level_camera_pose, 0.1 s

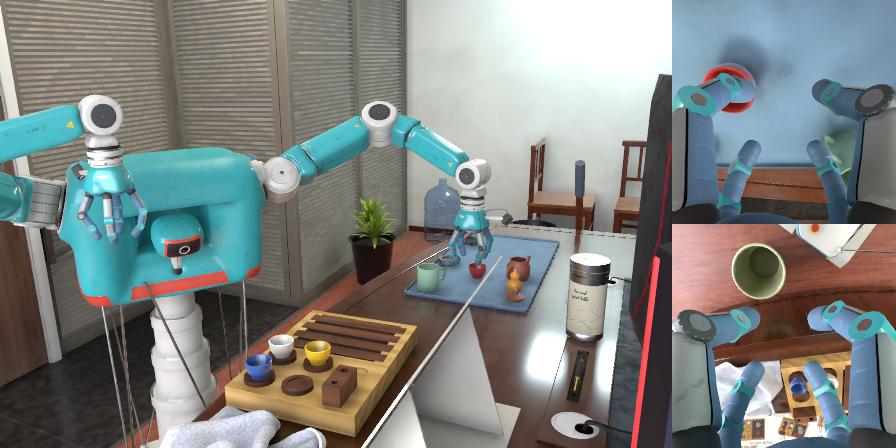R -414 284 1028, 0 100 1, 98 0 21, 51, tips 0 -32 123, 32 0 123, 0 32 123, -32 0 123. L 330 486 1420, 0 100 0, 30 1 -95, 58, tips 0 36 123, 36 0 123, 0 -36 123, -36 0 123. Base. Camera 564, -1 26 96, 100 3 0
R397571507500600501598500521051t500500500i500500500m500500500r500500500 L582621605500600500530501405058t500500500i500500500m500500500r500500500 B500500500

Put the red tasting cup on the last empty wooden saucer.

Rt500500501 L588624613500600501529501404059
